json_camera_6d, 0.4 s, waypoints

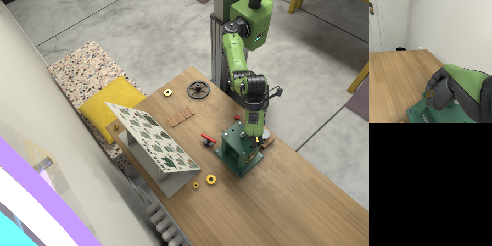R 290 60 948, 33 53 78, -28 84 -46, 15, tips 11 32 123, 24 58 125, 5 66 125, -10 43 55. Base. Camera 1071, -11 -49 -86
{"arm": {"position": [0.290, 0.060, 0.948], "rotation": [0.903, 0.069, -0.425, -0.280, 0.844, -0.458], "gripper": 0.015, "thumb": [0.011, 0.032, 0.123], "index": [0.024, 0.058, 0.125], "middle": [0.005, 0.066, 0.125], "ring": [-0.010, 0.043, 0.055]}, "base": [0.000, 0.000, 0.000]}

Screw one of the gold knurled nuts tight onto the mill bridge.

{"arm": {"position": [0.289, 0.060, 0.948], "rotation": [0.901, 0.077, -0.428, -0.284, 0.848, -0.446], "gripper": 0.018, "thumb": [0.012, 0.029, 0.123], "index": [0.024, 0.061, 0.125], "middle": [0.004, 0.068, 0.125], "ring": [-0.010, 0.043, 0.056]}, "base": [0.000, 0.000, -0.001]}
